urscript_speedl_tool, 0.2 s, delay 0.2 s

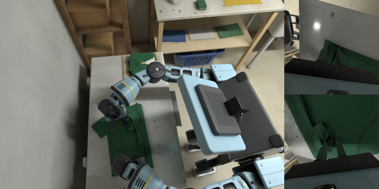R -131 1058 404, 29 95 6, -94 30 -19, 28. L -15 1060 150, 46 88 9, -87 47 -17, 28. Base. Camera 1940, -2 88 48, 100 3 0

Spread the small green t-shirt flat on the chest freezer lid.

speedl(in_tool([0.000, 0.048, -0.061, -0.34, 0.00, 0.00]), a=5) # right
rq_move(191) # right
speedl(in_tool([-0.004, 0.039, -0.065, -0.32, 0.00, 0.00]), a=5) # left
rq_move(190) # left
set_base([0.000, 0.000, 0.00])
